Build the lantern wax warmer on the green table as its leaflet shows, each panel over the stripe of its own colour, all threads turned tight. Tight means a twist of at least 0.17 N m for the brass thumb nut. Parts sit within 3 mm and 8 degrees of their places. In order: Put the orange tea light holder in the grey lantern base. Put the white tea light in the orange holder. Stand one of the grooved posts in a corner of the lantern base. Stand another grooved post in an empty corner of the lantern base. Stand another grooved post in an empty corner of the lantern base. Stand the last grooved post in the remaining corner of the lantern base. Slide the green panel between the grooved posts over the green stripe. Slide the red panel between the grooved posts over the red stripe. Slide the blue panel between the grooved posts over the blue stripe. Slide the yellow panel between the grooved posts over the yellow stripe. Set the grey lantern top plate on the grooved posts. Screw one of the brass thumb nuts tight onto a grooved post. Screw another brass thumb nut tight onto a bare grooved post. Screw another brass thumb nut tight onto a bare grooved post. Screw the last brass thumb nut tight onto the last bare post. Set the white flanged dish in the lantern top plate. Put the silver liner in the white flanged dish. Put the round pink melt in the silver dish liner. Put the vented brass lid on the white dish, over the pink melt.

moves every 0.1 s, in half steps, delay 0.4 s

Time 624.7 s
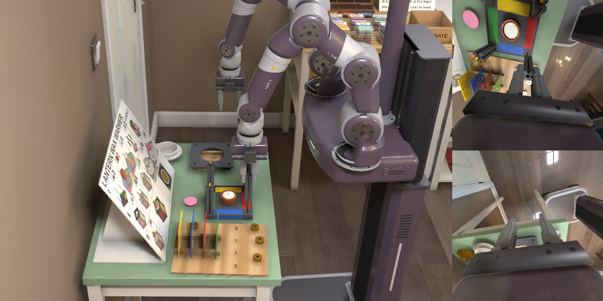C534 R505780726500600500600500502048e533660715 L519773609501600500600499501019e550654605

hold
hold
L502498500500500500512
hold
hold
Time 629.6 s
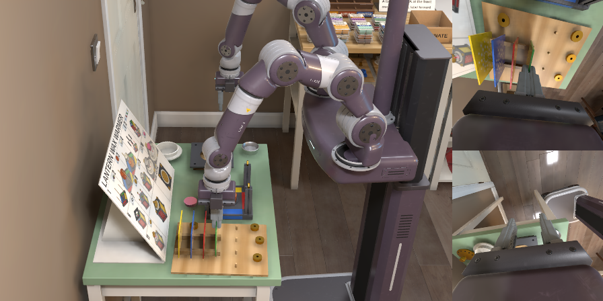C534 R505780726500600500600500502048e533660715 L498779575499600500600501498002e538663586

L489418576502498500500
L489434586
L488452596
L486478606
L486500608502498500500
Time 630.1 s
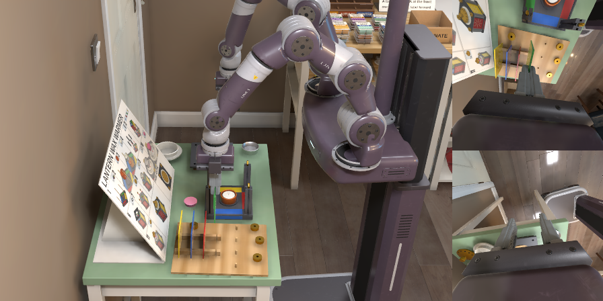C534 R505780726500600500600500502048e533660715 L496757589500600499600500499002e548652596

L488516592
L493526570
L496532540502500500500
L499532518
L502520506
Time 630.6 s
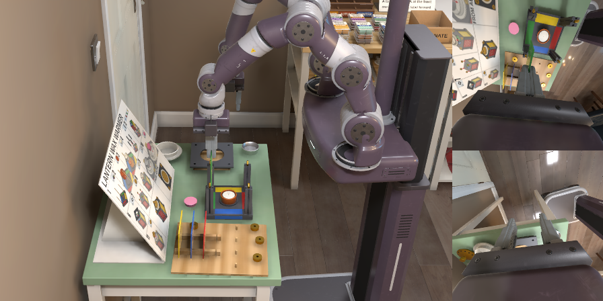C534 R505780726500600500600500502048e533660715 L493749612500600499600500501002e548651606

L502506500
hold
hold
hold
L504502498
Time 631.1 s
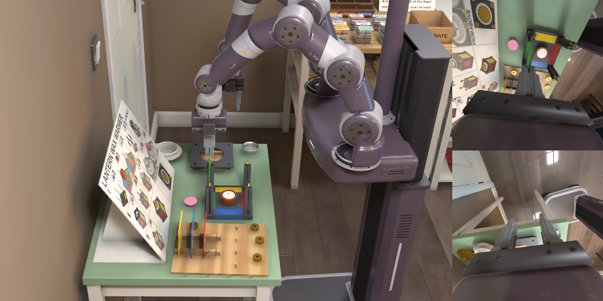C534 R505780726500600500600500502048e533660715 L491757623500600500600500501002e544655611

L504506496
L504508496
L504510496
L502510498
L502508498
L502504498
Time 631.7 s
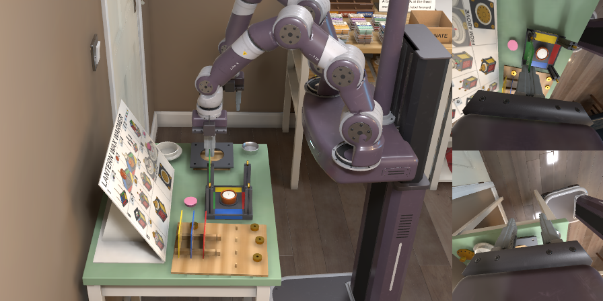C534 R505780726500600500600500502048e533660715 L492758623500600500600500501002e543656611

hold
hold
hold
hold
L502516498
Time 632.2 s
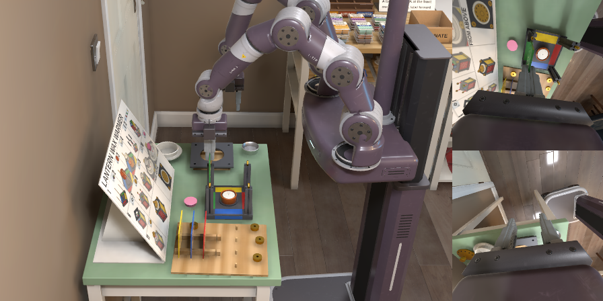C534 R505780726500600500600500502048e533660715 L492760622500600500600500501002e542657611

L502536498
L502552498
L502560498
L502560498
L504554498
L504542500
L502530500
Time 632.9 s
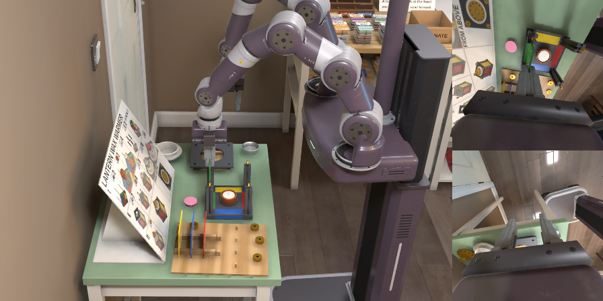C534 R505780726500600500600500502048e533660715 L492769622500600500600500501002e537662612

L502514498
hold
hold
hold
L502498500500500500514
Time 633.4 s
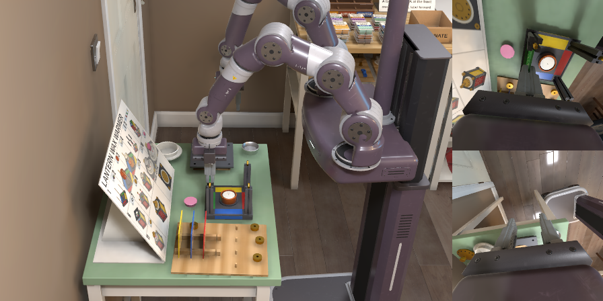C534 R505780726500600500600500502048e533660715 L492781623500600500600500501002e533668613

hold
hold
hold
hold
hold
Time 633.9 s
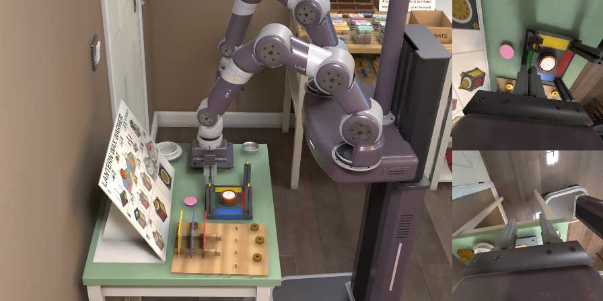C534 R505780726500600500600500502048e533660715 L492781623500600500600500501016e533668613

L502480498
L502460496
L500450492
L501450482500500500503
L500460458
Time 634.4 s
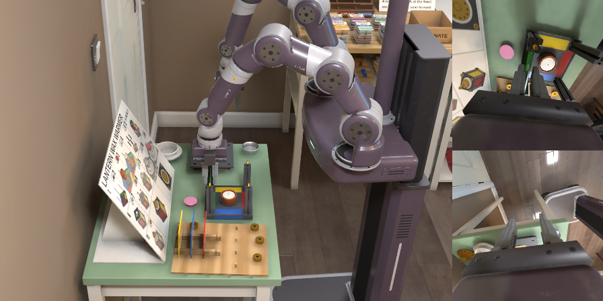C534 R505780726500600500600500502048e533660715 L492781623500600500600500501016e533668613

L499472432
L498482406500502500500
L498488390
L500494394500502500500
L500498406498502500500
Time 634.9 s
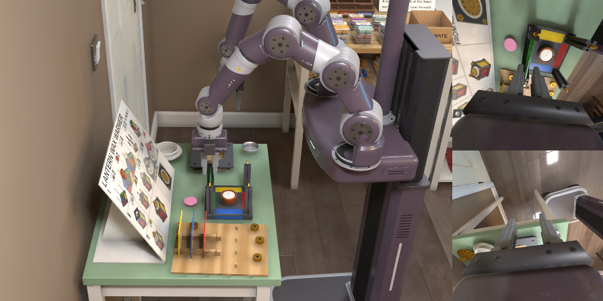C534 R505780726500600500600500502048e533660715 L491770616500600500600500501019e538661607

L499500422498502500500
L499502432498502500500
L498504436
L500510440
L500518452
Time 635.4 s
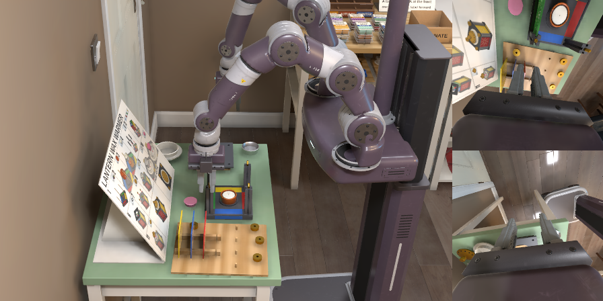C534 R505780726500600500600500502048e533660715 L490768590500600500600500499019e538660594

L499522468
L503514484
hold
L502498500
hold
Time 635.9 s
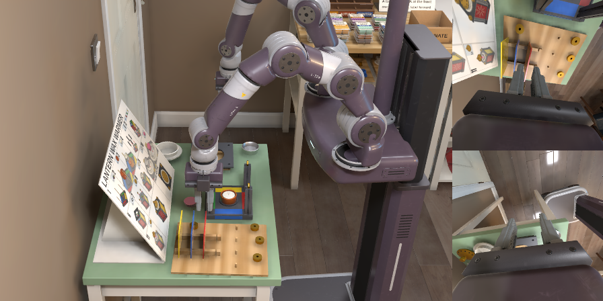C534 R505780726500600500600500502048e533660715 L489771575500600500600500498019e536664586

L500502500
L502514500
L502526500
L502538500
L502542500
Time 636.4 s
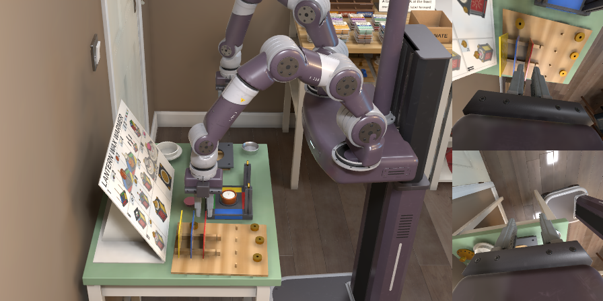C534 R505780726500600500600500502048e533660715 L489772574500600500600500498019e536664586

L504538500
L502528500
L502514500
L502504500
hold
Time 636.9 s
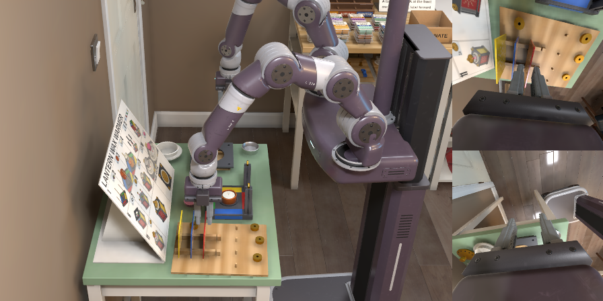C534 R505780726500600500600500502048e533660715 L489781574500600500600500498019e531670585

L502498498500502500481
L502498498
hold
hold
hold
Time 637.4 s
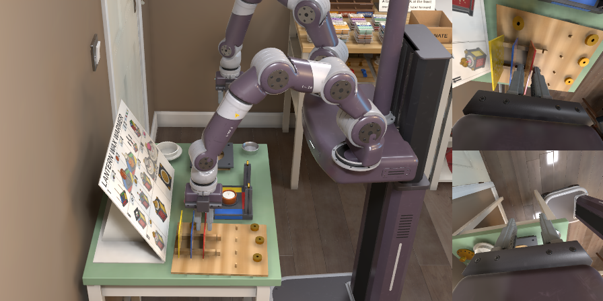C534 R505780726500600500600500502048e533660715 L489784574500600500600500498019e531672585

hold
L502482500
L504462502
L508450510
L515446523500498500500
L528446543
L540448562
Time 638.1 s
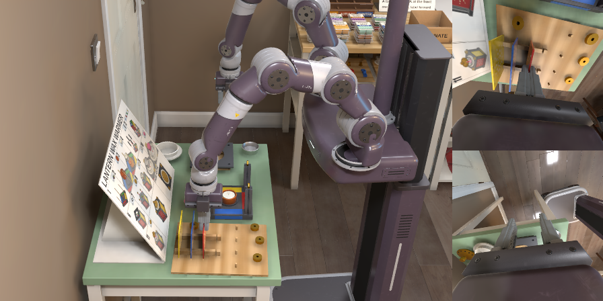C534 R505780726500600500600500502048e533660715 L489782574500600500600500498002e532669585

L547446576
L551442582
L553440584502498498500
L553442584
L553444584502498498500
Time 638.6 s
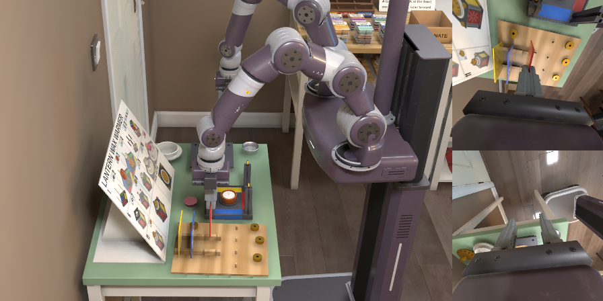C534 R505780726500600500600500502048e533660715 L496768585499600499600501498002e543657594

L551450582
L547462574
L542474564
L532488549
L525500537
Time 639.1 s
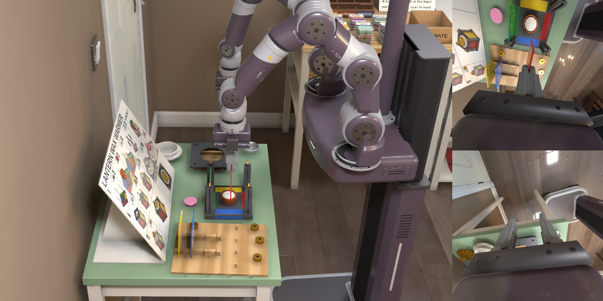C534 R505780726500600500600500502048e533660715 L510753607499600499600501500002e560646604

L517516525500498500500
L511526516500498500500
L506534508
L504534500
L502520498
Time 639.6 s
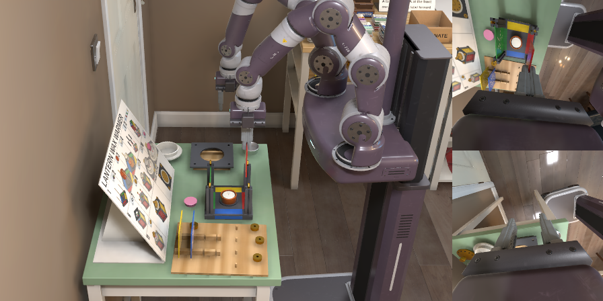C534 R505780726500600500600500502048e532660715 L518750621500600499600500500002e566644608

hold
hold
hold
L502500498
L502504498
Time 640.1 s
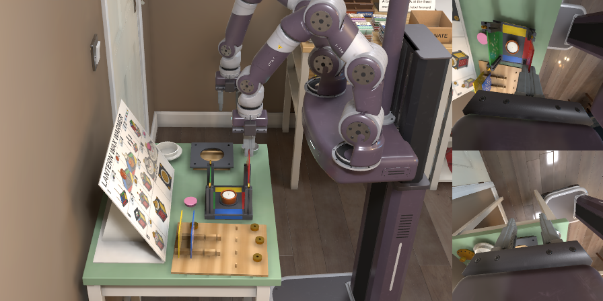C534 R505780726500600500600500502048e533660715 L519757623500600499600500501002e561646610

L504508498
L504508498
L504508498
L502508498
L502508498
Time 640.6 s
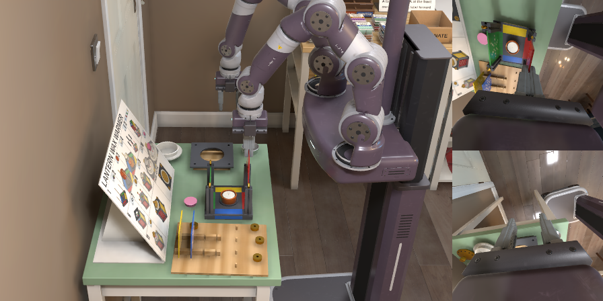C534 R505780726500600500600500502048e532660715 L519758623500600500600500501002e561647610

L502506500
hold
hold
hold
hold
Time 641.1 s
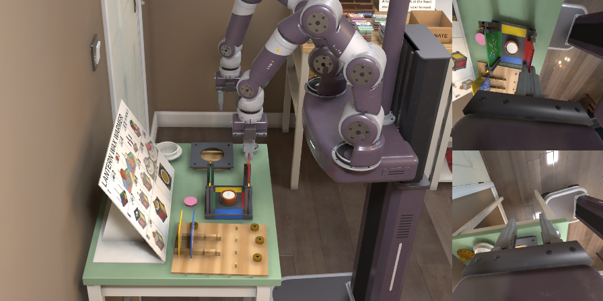C534 R505780726500600500600500502048e532660715 L519760623500600500600500501002e559648610

L502498498
L502498496
hold
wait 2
L504516498
L502536498
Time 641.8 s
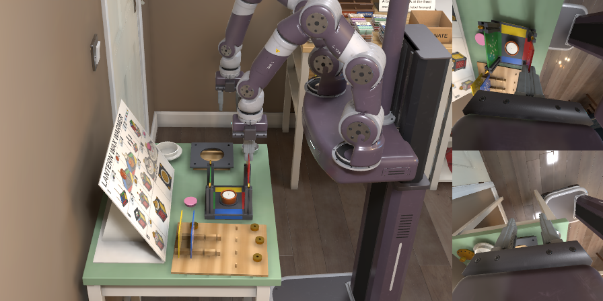C534 R505780726500600500600500502048e532660715 L519761623500600500600500501002e559648610

L502552500
L502560498
L502560498
L502554498
L504542498
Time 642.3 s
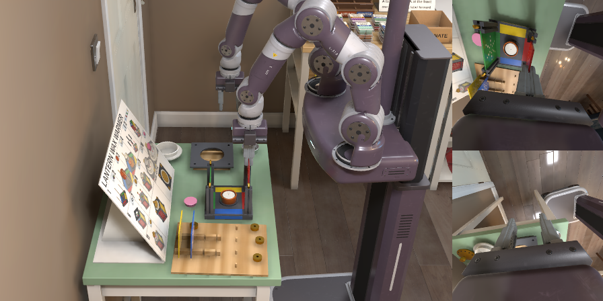C534 R505780726500600500600500502048e533660715 L519768623500600499600500501002e554651612

L504530498
L502514498
hold
hold
L502500500500500500514
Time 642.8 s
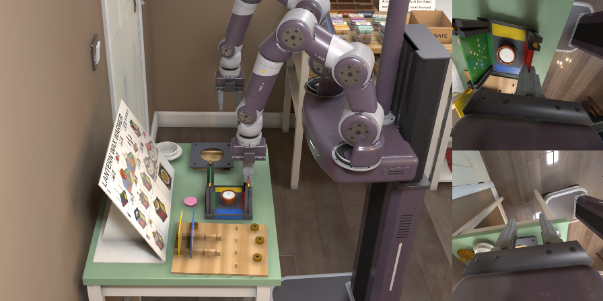C534 R505780726500600500600500502048e533660715 L519781623500600500600500501002e546660614

hold
L502498498
hold
hold
hold
hold
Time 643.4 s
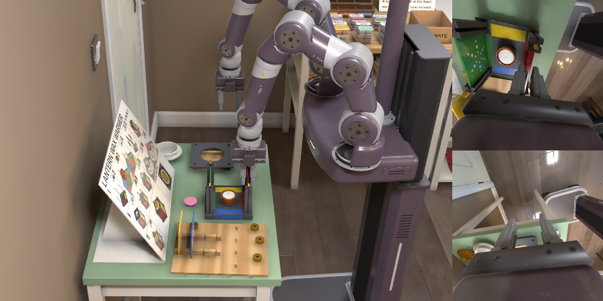C534 R505780726500600500600500502048e533660715 L519782623500600500600500501016e545660615

L502480500
L502460498
L498450492
L493452484500500500503
L475462465
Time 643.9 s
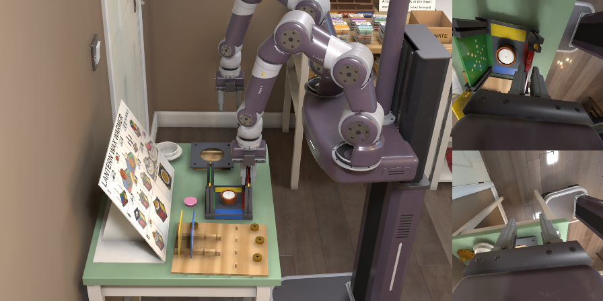C534 R505780726500600500600500502048e533660715 L519781623500600500600500501016e546659614

L458474446
L443484426500502500500
L433488409500502500500
L428492403500502500500
L430498403
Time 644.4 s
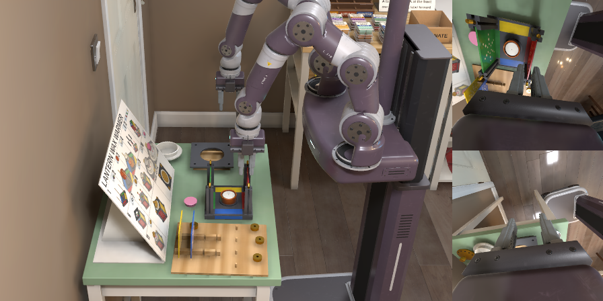C534 R505780726500600500600500502048e532660715 L515770618500600500600500501019e550653608

L435500411
L445500424498502502500
L454502438
L460502446
L462506448
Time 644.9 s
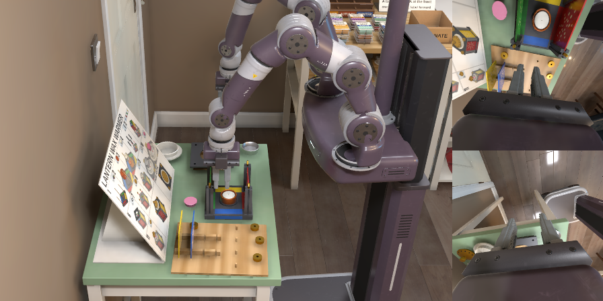C534 R505780726500600500600500502048e533660715 L497768594500600501600500499019e541658596

L464512451
L473518463
L483522475
L493516486
hold
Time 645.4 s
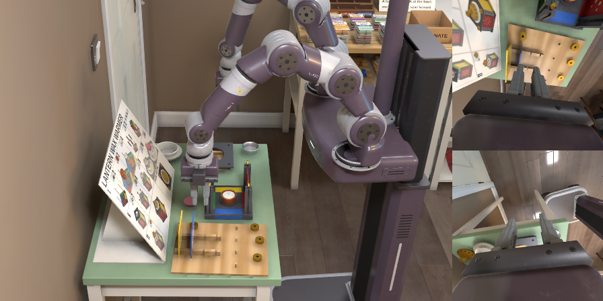C534 R505780726500600500600500502048e533660715 L485769579500600500600500498019e534665588

hold
hold
hold
hold
L502512500
